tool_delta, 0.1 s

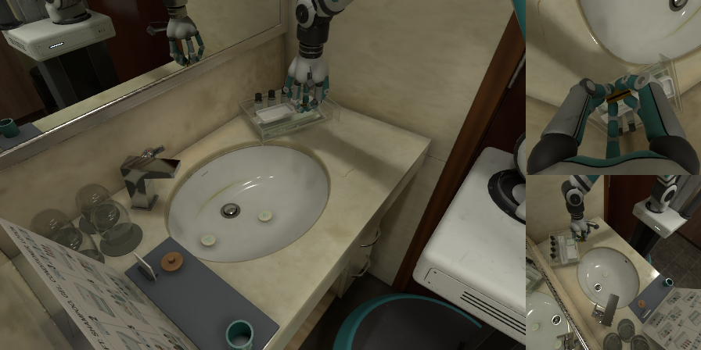R 102 492 818, -3 100 3, -51 -4 86, 24, tips 0 -11 144, 19 -8 144, 13 23 145, -14 19 144, -22 -6 145. Base. Camera 1416, -2 68 74, 100 4 0

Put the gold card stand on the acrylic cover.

R441534497499499503485t499508496i500509499m497484493r501489496l509504495 B500500500
